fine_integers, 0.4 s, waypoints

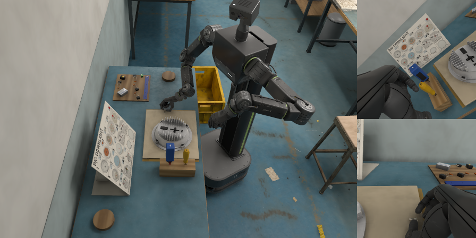R 436 -136 9, 53 32 -79, 59 -81 6, 6, tips 14 26 90, 15 53 92, 5 36 63, -8 34 56, -18 33 50. L 419 328 321, 0 0 -100, -91 42 0, 25, tips 13 -13 105, 13 -65 105, 5 -36 63, -8 -34 55, -18 -33 50. Base. Camera 1116 1035 1410, -38 -56 -74, -86 51 5
43624,-13643,912,-26928,-9063,-9585,642,1444,2558,9015,1469,5288,9189,501,3632,6258,-790,3367,5587,-1787,3280,5021,41926,32811,32111,16927,-26423,-35,2509,1281,-1309,10461,1282,-6540,10536,543,-3617,6271,-835,-3425,5545,-1762,-3297,4988,0,0,0

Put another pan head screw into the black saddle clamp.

43753,-13635,-428,-26930,-9070,-9600,621,1440,2573,9065,1491,5241,9218,495,3637,6288,-790,3368,5597,-1765,3247,5051,41929,32795,32117,16924,-26419,-33,2546,1302,-1305,10468,1286,-6537,10538,460,-3617,6227,-852,-3364,5496,-1734,-3295,4990,0,-8,1
